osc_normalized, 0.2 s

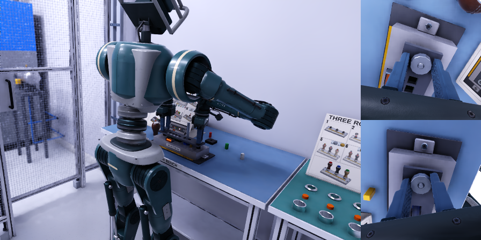R 288 -120 88, 0 0 -100, -92 -39 0, 29. L 283 105 85, 0 -1 -100, 99 11 0, 34. Base. Camera -655 -759 540, 74 60 -30, 65 -76 8

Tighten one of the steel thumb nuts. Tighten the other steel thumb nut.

[0.000, 0.000, 0.000, 0.000, 0.000, 0.000, 0.20, 0.000, 0.000, 0.000, 0.000, 0.000, 0.000, 0.38, 0.000, 0.000, 0.000]
